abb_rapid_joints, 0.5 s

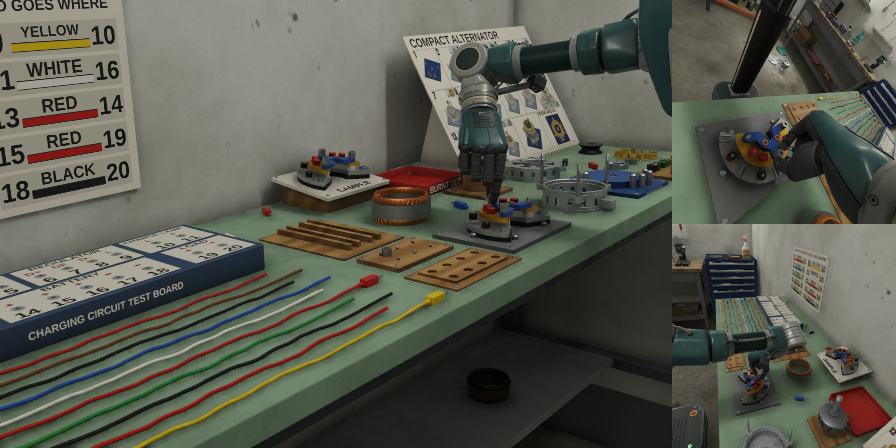R joints 62 49 -68 63 106 -100 -118, 509 -303 56, -1 0 -100, -64 77 0, 2, tips 15 35 124, 16 60 126, 6 43 74, -10 40 66, -21 39 59. Torso joints 764. Base. Camera -178 815 368, 66 -71 -27, -74 -67 -4
MoveAbsJ [62.3,49.3,-68.2,62.5,106.4,-100.5,-118.3], vmax, fine, tool0;
g_MoveTo 1.9;
Set_thumb [15.0,34.6,124.2];
Set_index [15.9,59.7,125.5];
Set_middle [6.5,43.4,74.2];
Set_ring [-9.7,40.1,66.2];
Set_little [-21.1,39.1,59.3];
Set_torso [764.5];
Set_base [0.0,0.0,0.0];

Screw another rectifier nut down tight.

MoveAbsJ [52.3,63.9,-63.0,80.7,111.7,-68.8,-77.1], vmax, fine, tool0;
g_MoveTo 0.0;
Set_thumb [15.8,44.7,120.5];
Set_index [17.6,48.9,121.7];
Set_middle [6.5,43.5,68.8];
Set_ring [-9.7,40.1,61.1];
Set_little [-20.4,39.6,54.7];
Set_base [0.1,0.0,0.0];
